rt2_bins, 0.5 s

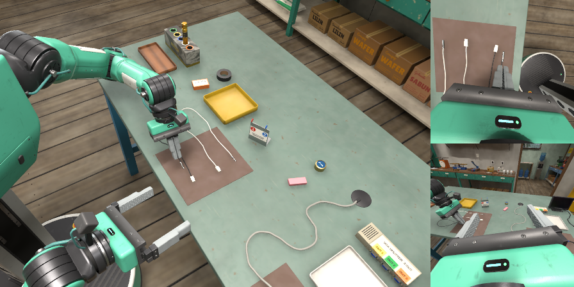R 520 66 300, 44 88 -16, 89 -41 22, 110. L 393 339 80, 31 -25 -92, -65 -76 -2, 2. Camera 708 -178 869, -22 59 -78, 92 38 3

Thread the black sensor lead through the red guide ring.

0 141 205 83 109 149 149 0 163 202 151 116 114 170 249
